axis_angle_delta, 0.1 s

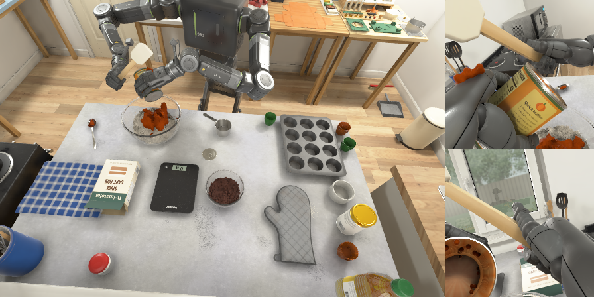R 533 -157 257, 42 82 -40, 86 -21 47, 0, tips 65 98 76, 23 44 58, 5 45 53, -13 42 47, -28 38 45. L 491 -94 253, 1 -47 -88, -74 59 -33, 57, tips 17 -10 123, 21 -84 124, 4 -81 125, -12 -82 121, -28 -87 109. Base. Camera 1067 416 865, -55 -17 -82, -35 94 4

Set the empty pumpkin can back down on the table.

right position: 0.0 0.0 0.0; rotation: 0.32 0.93 -0.18 0.1; thumb: 0.0 -0.3 0.4; index: 0.1 0.1 -0.1; middle: 0.0 0.2 0.0; ring: 0.0 0.1 0.0; little: 0.0 0.0 0.0
left position: 0.0 0.0 0.1; gripper: 4.2; thumb: 0.2 -4.0 -0.9; index: 0.0 2.3 -0.3; middle: -0.1 1.1 -0.2; ring: 0.0 0.4 -0.1; little: 0.0 0.1 0.0
base: 0.0 0.0 0.0
